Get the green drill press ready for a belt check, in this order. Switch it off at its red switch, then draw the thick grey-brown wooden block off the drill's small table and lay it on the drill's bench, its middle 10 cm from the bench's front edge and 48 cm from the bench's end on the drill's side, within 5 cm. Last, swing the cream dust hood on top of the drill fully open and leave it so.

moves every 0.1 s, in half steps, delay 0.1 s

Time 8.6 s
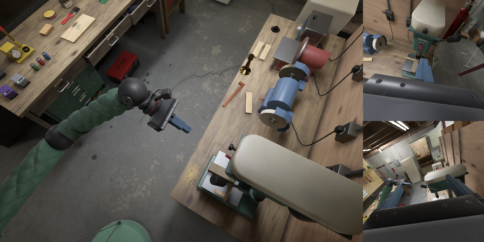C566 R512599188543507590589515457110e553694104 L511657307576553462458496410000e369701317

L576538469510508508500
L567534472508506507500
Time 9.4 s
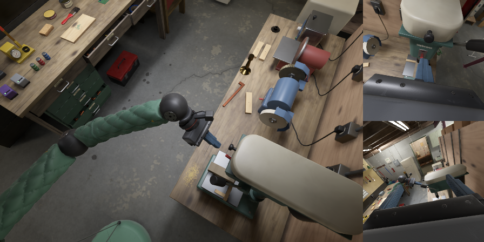C566 R512599188543507590589515457110e553693104 L532669300569562462452500413000e383696310

hold
L497496497
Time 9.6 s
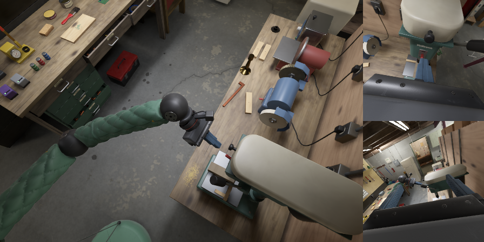C566 R512599188543507590589515457110e553693104 L532669300569561462452500413000e384696310

hold
hold
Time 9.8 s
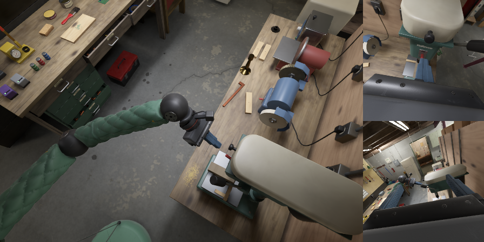C566 R512599188543507590589515457110e553693104 L532669300569561462452500412000e384696310

hold
L492494497
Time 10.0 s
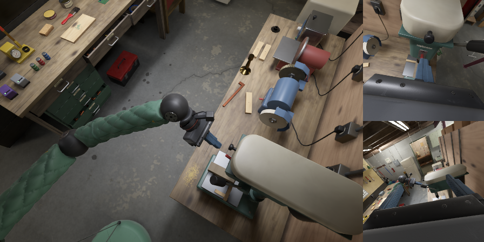C566 R512599188543507590589515457110e553693104 L532669299569561462452500412000e384696310

L492492497
hold
